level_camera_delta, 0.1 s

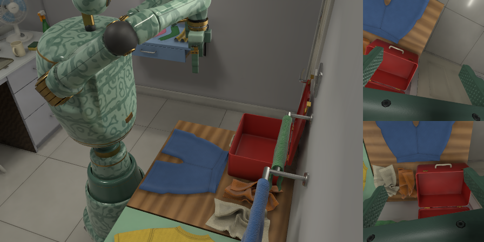R 36 537 1033, 0 100 0, 18 0 98, 110. L 17 495 1227, 0 100 0, 17 0 98, 110. Base. Camera 1026, -2 61 79, 100 4 0

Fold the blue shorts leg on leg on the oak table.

R501511500 L501510500 B500500500
